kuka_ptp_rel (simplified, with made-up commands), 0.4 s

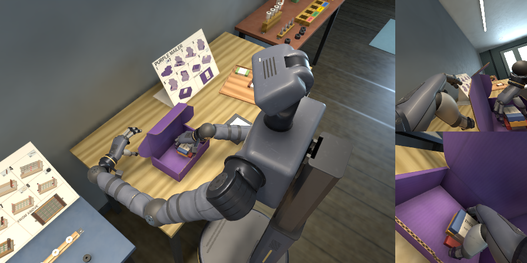R joints 1 16 -34 110 -4 -69 32, 444 -92 18, 1 1 -100, 99 13 1, 76, tips 15 2 125, 20 93 126, 3 93 126, -13 93 121, -27 92 108. L joints 39 14 -15 50 111 -85 -72, 576 76 187, -19 -81 -56, -32 59 -74, 84, tips 15 3 124, 24 -97 125, 6 -96 125, -10 -40 66, -21 -39 60. Torso joints 789. Base. Camera -32 545 1161, 34 -53 -78, -85 -53 0

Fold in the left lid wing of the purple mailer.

R: GRIP(61.5)
L: PTP_REL {A1 0.31, A2 -0.10, A3 0.00, A4 -0.62, A5 -0.03, A6 -0.15, A7 -0.28}
L: GRIP(84.0)
